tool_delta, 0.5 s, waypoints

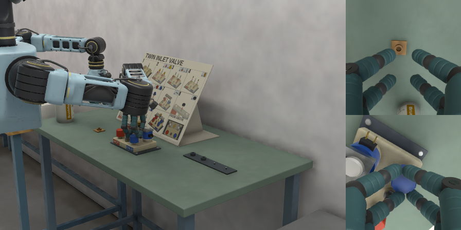R -141 516 1602, 0 100 0, -35 -1 -94, 0, tips 19 -9 130, 19 7 128, -19 11 131, -19 -6 128. L -300 450 1825, 0 100 0, -76 0 -66, 18, tips 18 17 131, 19 -17 131, -19 -17 131, -19 17 131. Base. Camera 1354, 0 27 96, 100 1 0

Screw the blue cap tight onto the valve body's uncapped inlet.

R500501501500500501521t500490502i500513503m500506501r500486503 L500500500500500500499t500500500i500500500m500499500r500501500 B500500500
